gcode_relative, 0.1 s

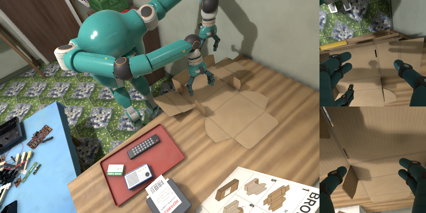R 529 204 895, 29 0 -96, 15 99 5, 99, tips 0 -59 146, 12 57 147, -12 57 146. L 403 373 954, 8 -3 -100, 27 96 -1, 80, tips 0 49 146, 12 -48 147, -12 -48 147. Base. Camera 883 -214 1523, -53 25 -81, 60 78 -16

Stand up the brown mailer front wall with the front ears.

T1 G91 G1 X0.9 Y0.5 Z-15.3 A-0.3 B-0.2 C-0.2 S99.5
T2 G91 G1 X-15.9 Y2.7 Z-5.0 A0.4 B0.4 C1.8 S80.4
